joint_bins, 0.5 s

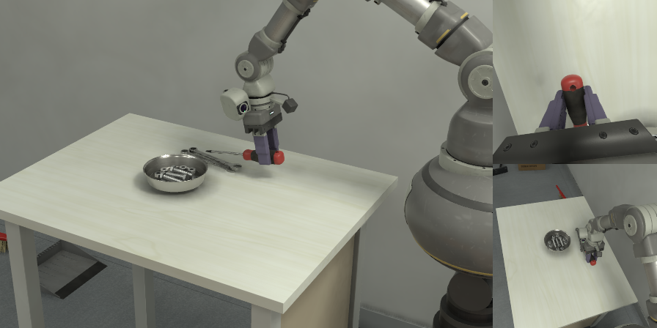R joints 1 54 -1 93 0 44 -1, 518 -13 58, -19 0 -98, 0 100 0, 33. Torso joints 119. Camera -288 1534 871, 44 -79 -43, -87 -49 1

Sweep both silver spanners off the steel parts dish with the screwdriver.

126 102 128 213 129 54 130 68 128
